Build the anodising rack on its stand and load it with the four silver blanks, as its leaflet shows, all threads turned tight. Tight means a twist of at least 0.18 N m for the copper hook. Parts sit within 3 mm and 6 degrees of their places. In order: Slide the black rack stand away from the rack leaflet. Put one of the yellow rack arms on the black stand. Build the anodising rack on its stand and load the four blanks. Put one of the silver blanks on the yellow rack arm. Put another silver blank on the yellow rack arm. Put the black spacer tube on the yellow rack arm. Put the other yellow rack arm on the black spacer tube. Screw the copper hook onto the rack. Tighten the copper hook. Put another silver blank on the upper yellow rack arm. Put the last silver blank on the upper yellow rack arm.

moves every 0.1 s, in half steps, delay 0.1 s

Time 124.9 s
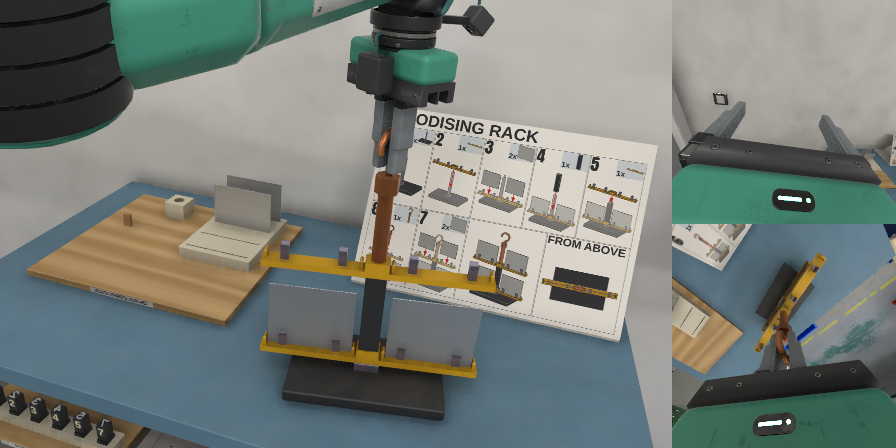C526 R519558398500600499563499422013e462514326 L203446455540508591592501460110e151530404

R496498499500610500500
R498498499501614498500
R498498499499614497500e501502503
R498498499500614500500
R496498499500614500500
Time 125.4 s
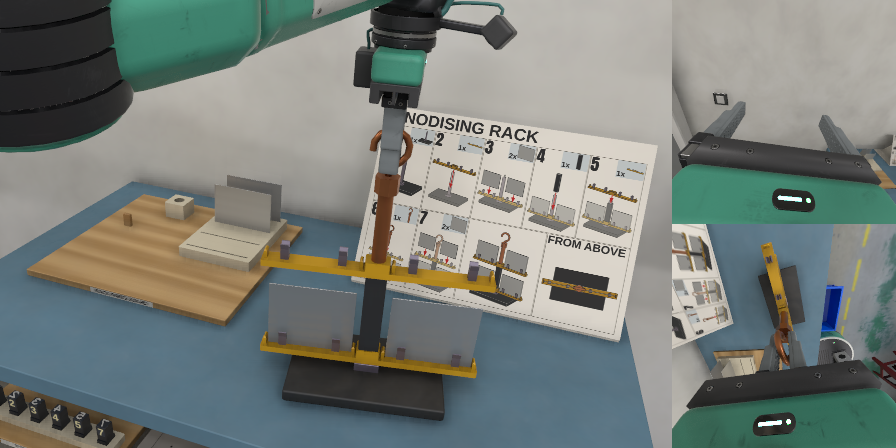C526 R519558398500600499473499404013e462515326 L203446455540508591592501460110e152530404

R499498497500614500500e501502503
R499498497500614500500
R499498497500614500500e503506505
R499498497498614499500
R499498497500614500493
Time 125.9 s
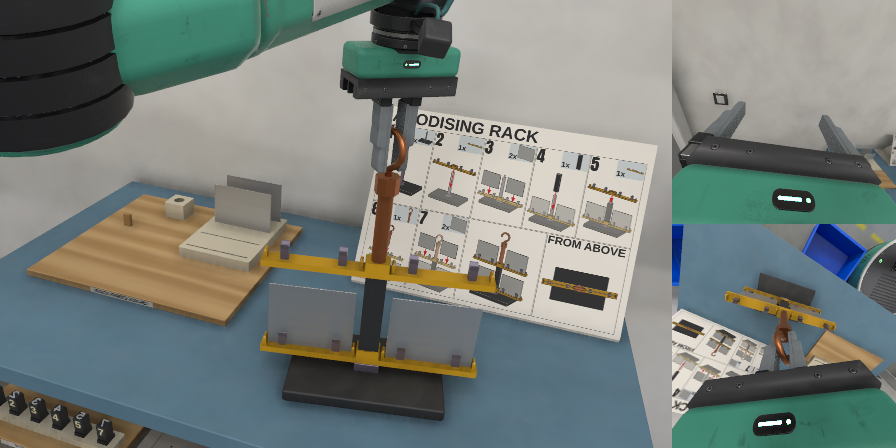C526 R519558398500600499403500474013e462516326 L203446455540508591592501460110e151530404

R497498497500612500493e501504503
R497498497500614500495
R497498497500614500500
R497498497500614500500e498506499
R497498497500614500500
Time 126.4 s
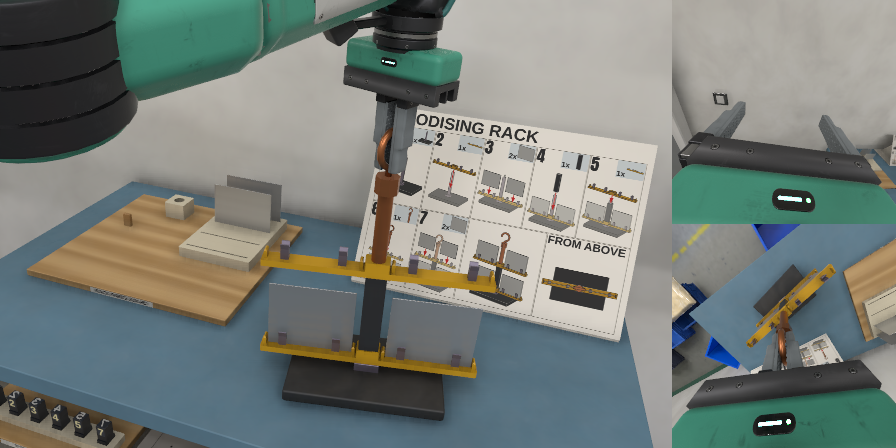C526 R520558398500600499428500570008e462516327 L203445455540508591592501460110e151530404

R496496499498610499500
R494496498498588499500
R496496499498560499500e498506499
R496496499498532499500
hold
